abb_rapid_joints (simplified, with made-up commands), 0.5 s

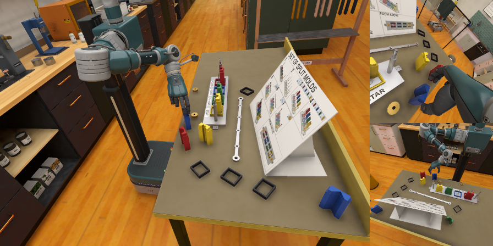R joints 117 64 -127 131 62 -98 131, 424 -294 962, 0 0 -100, 41 -91 0, 62, tips 15 8 125, 24 85 126, 6 85 125, -10 41 66, -21 39 59. Torso joints 685. Base. Camera 674 -1013 1481, -27 73 -62, 96 23 -14
MoveAbsJ [117.2,64.5,-127.0,131.3,62.3,-98.0,131.0], v10, fine, tool0;
g_MoveTo 62.3;
Set_thumb [14.7,7.7,124.7];
Set_index [24.2,85.0,125.7];
Set_middle [6.1,85.0,125.5];
Set_ring [-9.9,40.6,65.6];
Set_little [-21.5,38.9,59.4];
Set_torso [685.3];
Set_base [0.0,0.0,0.0];

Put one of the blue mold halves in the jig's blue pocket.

MoveAbsJ [114.6,64.0,-127.8,130.8,60.1,-96.6,132.5], v30, fine, tool0;
g_MoveTo 62.9;
Set_thumb [14.7,6.9,124.7];
Set_index [24.1,85.2,125.7];
Set_middle [6.1,85.2,125.5];
Set_ring [-9.9,40.4,65.0];
Set_little [-21.3,38.8,59.4];
Set_base [0.0,-0.1,0.0];
